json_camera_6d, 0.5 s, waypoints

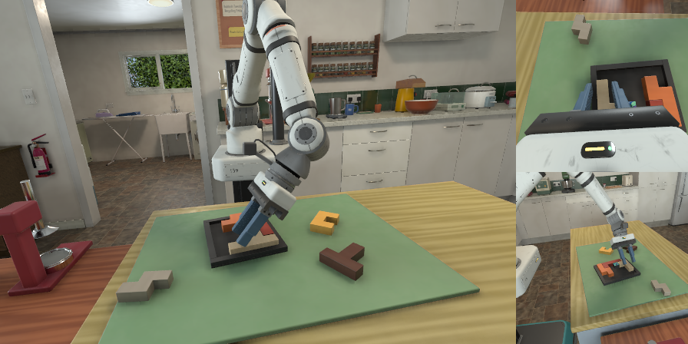R -32 120 498, -58 81 6, -28 -26 92, 36. Camera 312, -5 -96 -29
{"arm": {"position": [-0.032, 0.120, 0.498], "rotation": [-0.763, -0.523, -0.380, -0.279, -0.264, 0.923], "gripper": 0.036}}

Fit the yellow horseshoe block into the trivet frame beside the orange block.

{"arm": {"position": [0.109, 0.064, 0.556], "rotation": [-0.502, -0.498, -0.707, -0.758, -0.142, 0.637], "gripper": 0.066}}
